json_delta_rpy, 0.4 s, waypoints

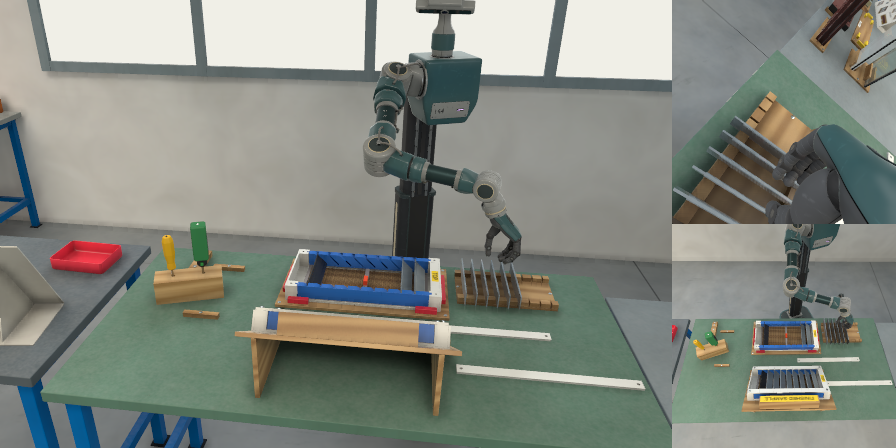R 550 -6 122, -7 -24 -97, 36 90 -25, 22, tips 13 23 124, 21 59 126, 4 60 125, -12 68 121, -28 70 109. Base. Camera 1860 -832 926, -87 23 -43, 25 97 0

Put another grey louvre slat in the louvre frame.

{"arm": {"position": {"x": 28.0, "y": 56.3, "z": 3.7}, "rotation": {"roll": -5.2, "pitch": 2.8, "yaw": -0.3}, "thumb": {"thumb_x": -0.2, "thumb_y": -0.4, "thumb_z": 0.0}, "index": {"index_x": 0.0, "index_y": -0.3, "index_z": -0.2}, "middle": {"middle_x": 0.5, "middle_y": 0.2, "middle_z": -0.1}, "ring": {"ring_x": -0.2, "ring_y": 0.0, "ring_z": 0.4}, "little": {"little_x": 0.1, "little_y": -0.1, "little_z": 0.0}}, "base": {"forward": 0.1, "left": -0.2, "turn_left": 0.0}}
